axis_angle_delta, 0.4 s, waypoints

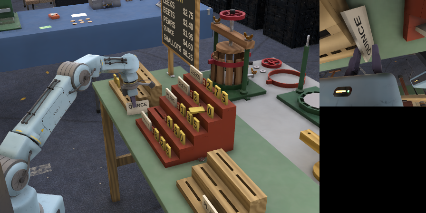R 712 -247 55, 3 -8 -100, -90 -43 0, 27. Base. Camera -798 -641 893, 86 16 -48, 17 -99 -3

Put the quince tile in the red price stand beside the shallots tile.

position: 0.0 0.0 0.0; gripper: 2.2
base: 0.0 0.0 0.0
